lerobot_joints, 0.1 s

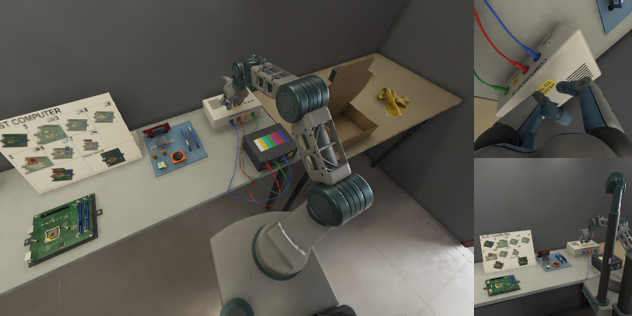R joints 70 -82 47 64 1 41 1, 723 -38 135, 46 8 -88, 87 15 47, 77, tips 0 28 121, 21 0 157, 0 124 138, -22 0 157. Torso joints 570. Base. Camera 9 143 730, 54 -16 -82, -28 -96 0
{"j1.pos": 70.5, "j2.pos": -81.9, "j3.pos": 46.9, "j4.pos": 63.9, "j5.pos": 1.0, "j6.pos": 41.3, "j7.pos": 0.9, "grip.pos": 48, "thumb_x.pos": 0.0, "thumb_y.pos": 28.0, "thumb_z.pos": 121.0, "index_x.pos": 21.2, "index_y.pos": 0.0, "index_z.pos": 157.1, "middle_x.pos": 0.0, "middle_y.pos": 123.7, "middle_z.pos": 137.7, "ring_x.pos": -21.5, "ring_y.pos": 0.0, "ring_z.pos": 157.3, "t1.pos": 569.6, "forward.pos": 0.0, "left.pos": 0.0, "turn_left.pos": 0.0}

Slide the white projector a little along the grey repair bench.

{"j1.pos": 70.5, "j2.pos": -81.9, "j3.pos": 46.9, "j4.pos": 63.9, "j5.pos": 1.0, "j6.pos": 41.3, "j7.pos": 0.9, "grip.pos": 38, "thumb_x.pos": 0.0, "thumb_y.pos": 28.0, "thumb_z.pos": 121.0, "index_x.pos": 29.0, "index_y.pos": 0.0, "index_z.pos": 157.6, "middle_x.pos": 0.0, "middle_y.pos": 106.1, "middle_z.pos": 150.7, "ring_x.pos": -28.9, "ring_y.pos": 0.0, "ring_z.pos": 157.8, "t1.pos": 569.6, "forward.pos": 0.0, "left.pos": 0.0, "turn_left.pos": 0.0}
